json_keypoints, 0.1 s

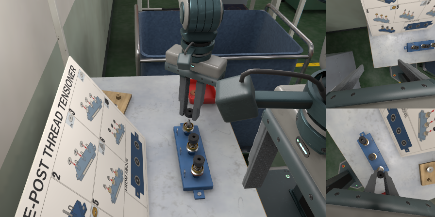R 523 26 95, 0 0 -100, 80 -60 0, 24. L 505 404 245, 0 0 -100, 0 -100 0, 128. Base. Camera 656 531 555, -9 -75 -66, -99 10 2
{"right": {"points": [523.3, 25.9, 214.7, 505.2, 39.7, 94.8, 540.6, 12.9, 94.6]}, "left": {"points": [505.1, 404.0, 365.2, 504.9, 329.7, 245.4, 504.8, 477.7, 245.1]}, "base": [0.0, 0.0, 0.000]}

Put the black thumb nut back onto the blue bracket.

{"right": {"points": [522.7, 26.4, 211.0, 514.0, 33.2, 91.1, 530.1, 21.0, 90.9]}, "left": {"points": [505.0, 403.7, 365.3, 504.9, 329.6, 245.4, 504.9, 477.6, 245.2]}, "base": [0.1, 0.1, 0.000]}
